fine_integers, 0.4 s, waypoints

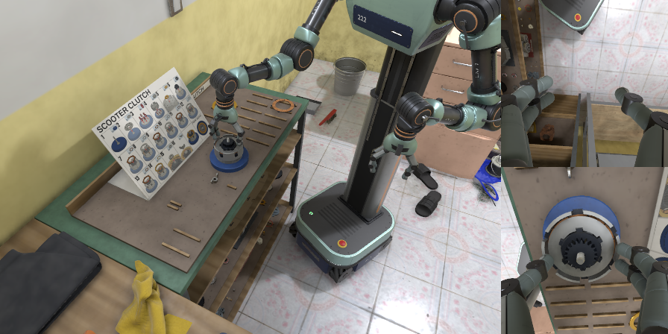R 593 -197 114, 1 -1 -100, 46 -89 1, 78, tips 0 -48 146, 12 47 147, -12 47 147. L 289 278 159, 0 -1 -100, -51 86 -1, 78, tips 0 48 145, 12 -47 147, -12 -47 147. Base. Camera 1068 651 940, -39 -58 -71, -82 57 -1
59286,-19720,11365,30451,7390,99,7807,0,-4792,14561,1151,4732,14694,-1152,4718,14690,28884,27762,15912,-8285,30290,-92,7783,0,4796,14535,1152,-4697,14666,-1151,-4696,14668,0,0,0

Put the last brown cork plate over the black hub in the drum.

45457,-25092,10221,30425,7490,67,8272,0,-5093,14561,1152,4948,14694,-1152,4838,14690,28856,27773,15917,-8283,30284,-77,7853,0,4782,14529,1151,-4763,14665,-1151,-4783,14670,0,4,1
